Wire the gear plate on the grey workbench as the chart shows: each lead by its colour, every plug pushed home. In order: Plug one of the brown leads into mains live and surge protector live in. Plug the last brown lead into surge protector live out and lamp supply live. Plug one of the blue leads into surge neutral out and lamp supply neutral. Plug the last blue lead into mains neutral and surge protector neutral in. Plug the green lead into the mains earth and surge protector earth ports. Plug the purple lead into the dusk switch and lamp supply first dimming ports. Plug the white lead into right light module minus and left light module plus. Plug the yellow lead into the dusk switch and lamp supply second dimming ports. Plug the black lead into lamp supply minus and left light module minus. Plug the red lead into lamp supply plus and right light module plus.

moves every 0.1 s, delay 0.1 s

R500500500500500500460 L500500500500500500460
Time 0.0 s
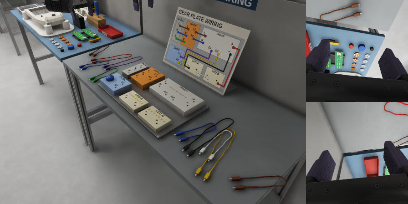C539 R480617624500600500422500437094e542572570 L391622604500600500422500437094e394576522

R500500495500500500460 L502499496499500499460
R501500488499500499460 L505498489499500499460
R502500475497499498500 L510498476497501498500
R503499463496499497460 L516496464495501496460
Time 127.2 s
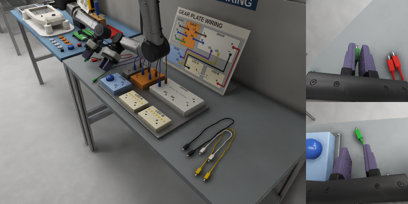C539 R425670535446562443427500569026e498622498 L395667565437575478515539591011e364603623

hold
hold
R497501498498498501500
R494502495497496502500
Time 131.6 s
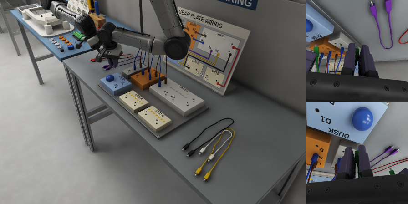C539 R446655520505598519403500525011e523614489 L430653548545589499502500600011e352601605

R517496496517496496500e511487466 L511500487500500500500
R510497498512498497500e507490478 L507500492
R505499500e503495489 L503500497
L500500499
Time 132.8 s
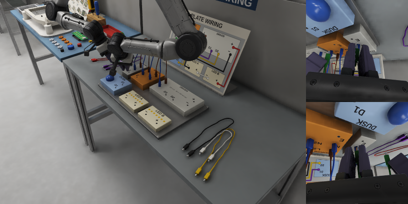C539 R463656512508589544402500519011e533600460 L445656533546589500501500600011e364610587

R520514505 L524515500
R513513507 L515515507
R505510504 L507512506
R501507502 L503507502
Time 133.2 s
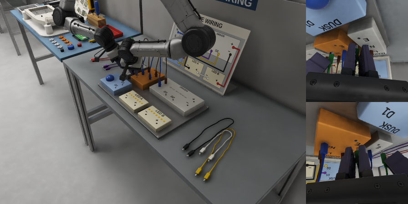C539 R472661513508589544402500519011e537594457 L457662531546589500501500600011e373615583

L500503500
hold
L500500500
hold
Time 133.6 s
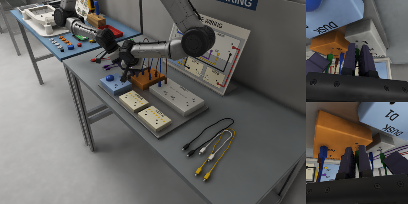C539 R472663513508589544402500519011e537595457 L457664531546589500501500600011e374615584

hold
R500502500 L500501500
R500504499499499500500 L500503500
R500504499 L500505499
R501505500 L500505499
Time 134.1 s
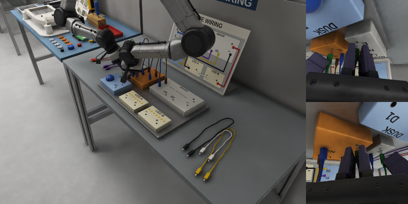C539 R472664513508590544402500518011e537595457 L457665531546589500501500600011e374615584

R501505500 L500505500
R500505500 L500505501
R500505500 L500505500
R500506500 L500506500
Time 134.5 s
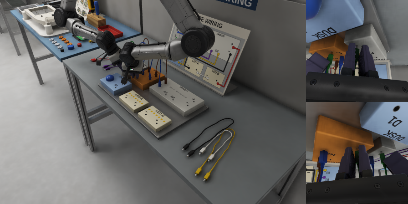C539 R473666513508590544402500518011e537595458 L457667531546589500501500600011e374616584

R500507500 L500507500
R500507500 L500508500499500500500
R500508500 L500508500
R500507500 L500507500
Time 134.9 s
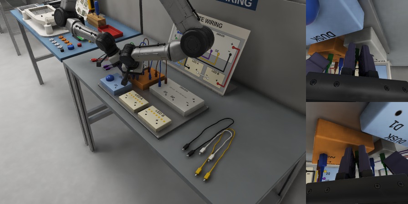C539 R473668513508589544402500518011e536596458 L457669531547588499501500600011e374615584

hold
R500500500500500500500 L500500500500500500500
R500500500499500500500 L500500500500500501500
hold
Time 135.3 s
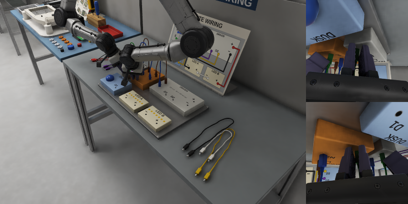C539 R473668513508589545402500518011e536596457 L457669531548588499501500600011e374616584

hold
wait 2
R500500500500500500514 L500500500500500500514
R500500499499500500512 L500500500500500501512
hold
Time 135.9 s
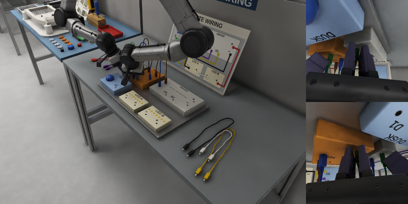C539 R473668513508590544402500518012e536596458 L458669531547588499501500600011e374616584

R500500500
hold
hold
hold
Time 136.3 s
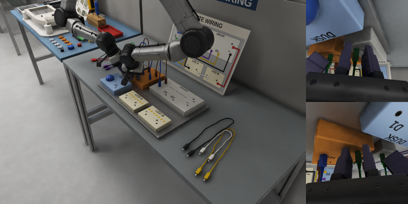C539 R473668513508590543402500518023e536596458 L457669531546589499501500600023e374616584

R499499498 L497499499
R498497494500500500506 L494497500501500500500
R497492488 L488492500
R497488483 L482488500500500500506
R494485480499501501500 L476484501500499502500
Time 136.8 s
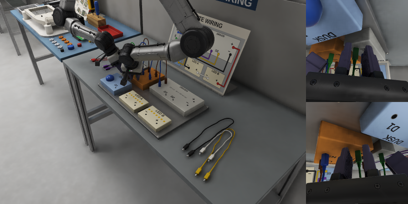C539 R472666510508590543402500518024e536595455 L455667531546589500501500600023e372615584

R490482481497503501497 L472482502500497504500
R483482487492507502500e490504496 L469482504500493509500
R477484495486511504500e484516506 L468483507499489514500
R473487503483514505507e477525513 L468486510498487518497
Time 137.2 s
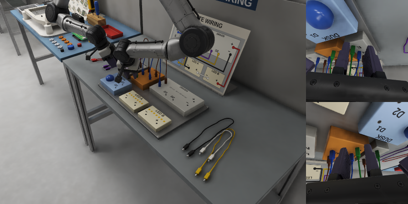C539 R467659502508593537403500523029e534593450 L443659532540592502495500600029e362609584

R471489507482516507500e472529517 L468488511497485521500
R470490508481516508500e471527517 L468489512496484522500
R471490508481516509500e471523516 L469490512495484521500
R473491508483516510500e473518513 L469491512494485520500
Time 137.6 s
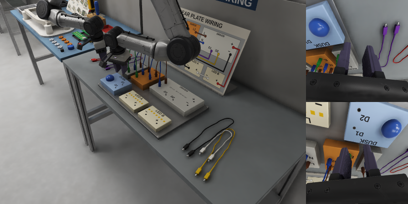C539 R455653504504600509411500545026e522604457 L429653537511599502474501596026e354604579

R475492507485514511500 L471492511493486518500
R482494505489511509500 L479493509494489514500
R488496503493507506500 L486495506496493509500
R494499501496504503500 L494498503
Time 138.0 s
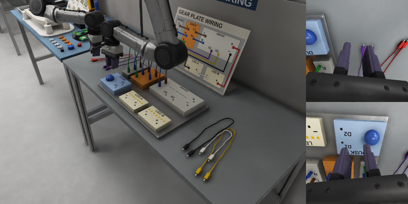C539 R444650507489599487422499563026e512610461 L416650541485599492454500589026e349599577

L497500501500499502500
hold
R501500500
hold
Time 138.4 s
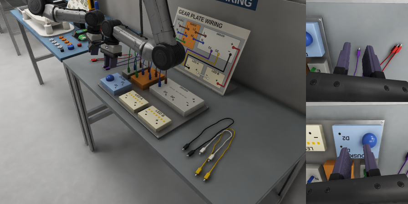C539 R443649507486598484425500566026e511611461 L414649542481598490451500587026e348598577

R499501502 L501502505498500502500
R497502504499501500500 L502505510496500505500
R493503509497503502500 L504510520494499510500
R490504512497505503500 L504515529492499516500
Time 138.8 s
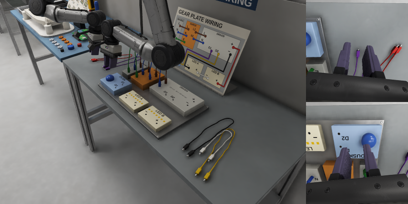C539 R442650508486598484425500566026e510611462 L415650543479597488451500587026e349599578

R487505516496506504500 L506518536490499519500
R483507519495507505500e484510515 L507519538488499520500e529522518
R481508522495508506500e484510516 L506520537488499520500e532522540
R482508522496508506500e483508515 L505521536489499519500e534518558
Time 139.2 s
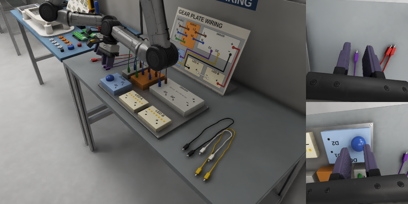C539 R436652515478595479431500573026e504615467 L417658559453584472450501587026e359607584

R485506519496508505500e485506512 L504520533491498516500e529511550
R487505515497506504500 L503519526493498512500e523507532
R490504509498504503500 L502516517495499508500e516504520
R494503506499503502500 L501511511498500504500e511502514
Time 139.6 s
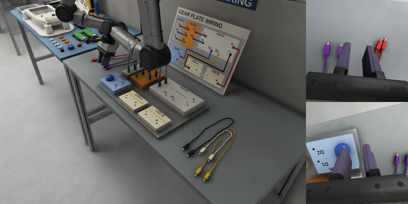C539 R429655523468592476440500580026e497618472 L419667573436565460448501585026e371613604

L500506505499500502500e505500508
R499500501
L500500500
hold
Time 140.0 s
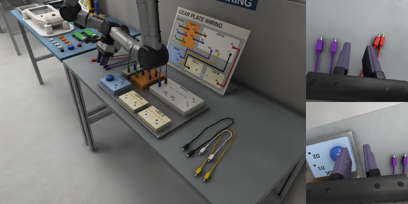C539 R428656525466591476442500581026e495619473 L419670576433561458448501585026e374613607

L500500500
L501501495500500502500
L503501490499499504500
L507503483496498507500e515507496
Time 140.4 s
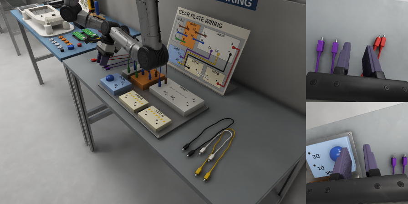C539 R427656525466591476442500581026e495619473 L419670574432560458447500585026e375614607

L509505476494498509500e523509497
L509507477495498508500e522508498
L506509482496498506500e518506500
L501511490498499504500e513503503
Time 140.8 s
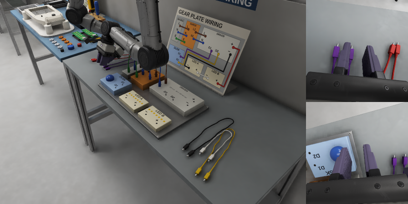C539 R428656525466591476442500581026e495619473 L423673565427548452445500583026e383617605

L499511496e508501505
L499508499e505500506
L499505500e503499507
L499503500e502499504
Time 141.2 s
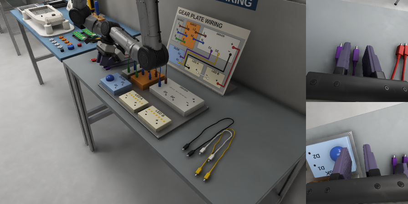C539 R428656525466591476442500581026e495619473 L423677563426546451445499583026e387618607

hold
hold
L501500500500500500474
hold
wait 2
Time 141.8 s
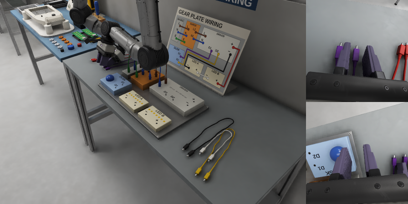C539 R428656525466591476442500581026e495619473 L423677563426546451444499583026e388618608

hold
hold
L500499500
L499496501
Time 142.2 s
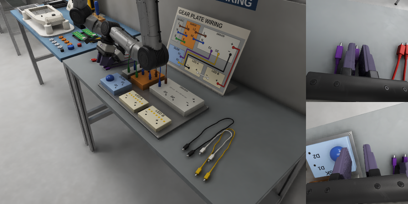C539 R428656525466591476442500581026e495619473 L423677563426546451444499583011e388618608

L499493502499501499500e498498509
L497491507498503497500e499495519
R501500501499500501500 L495489514498506495500e499492527
R502502504498500502500 L493490520497510492500e500490532
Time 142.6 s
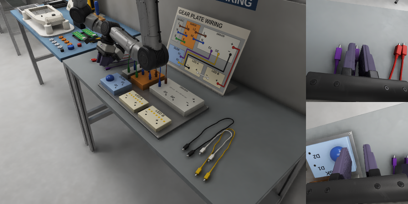C539 R428656525466591476442500581026e495619473 L422675564426547452446502584011e387617612

R503505508497500504500 L492493524495512491500e501488534
R506509516495501508500 L493496527494513491500e503487534
R509513523493501511500 L494497527494514490500e505486533
R511516527491501513500 L496497527494514490500e506485532
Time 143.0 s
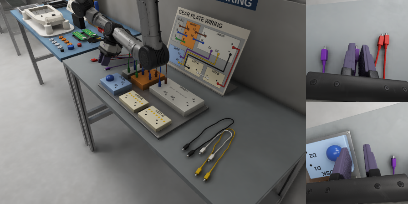C539 R428657527462588472442500581026e496619476 L419671573425553460460512591011e388612627

R512518529490501514500 L496497527493514491500e504486527
R512517528490502514500 L497498526493514492500
R511516526491502514500 L499498525494513493500
R508513520494501511500 L499499518495510495500
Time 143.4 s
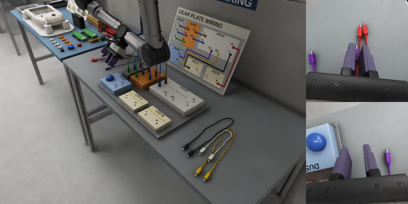C539 R433665539445574462443501582026e498621487 L417670585426561471483526595011e389606639

R505508514496500507500 L500499512497507497500
R503504506498500503500 L500500505498504498500
R501502501 L500500502
hold
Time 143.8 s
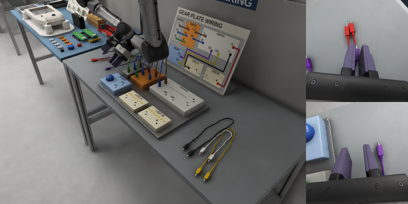C539 R437670548434561456444500583026e497622494 L417670592427565477499533595011e389603642

hold
R497501504498500502500
R492502509497500504500
R486503516496500507500
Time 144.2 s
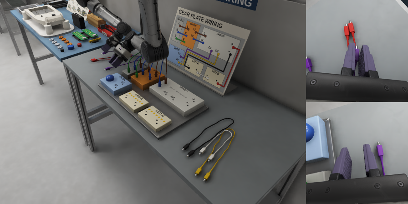C539 R436670548434561456444500583026e497622495 L417670592427565477499533594011e389603642

R482505519494500509500
R484508517494500508500
R488510512496500506500
R494510505
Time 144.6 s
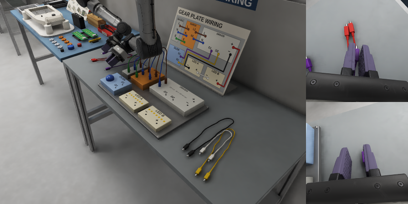C539 R429672555427548451444501583026e490622506 L416670592427565477499533595011e389603642

R497510501
R499509499
R499505500
R500502500
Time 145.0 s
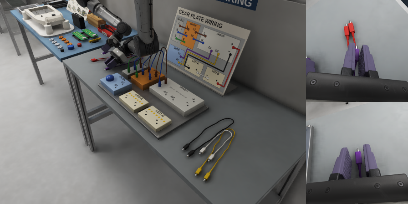C539 R427676556426545450444500583026e487622509 L417670592427565477499533595011e389603642

R500501500
hold
R500500500500500500474
hold
hold
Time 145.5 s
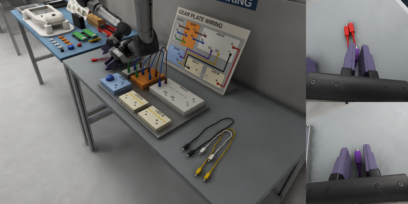C539 R427677556426546450444500583026e487622510 L417670592427565477499533595011e389603642

hold
hold
hold
hold
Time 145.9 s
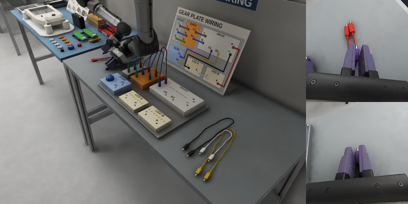C539 R427677556426546450444500583011e487622510 L417670592427565477499533595011e389603642

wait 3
R500494500 L498497499501500496500
R500488500502499499500 L495494498502500492500
R499483499505496494500 L491489497504500486500
R498480498508493489500 L488485496507499480500
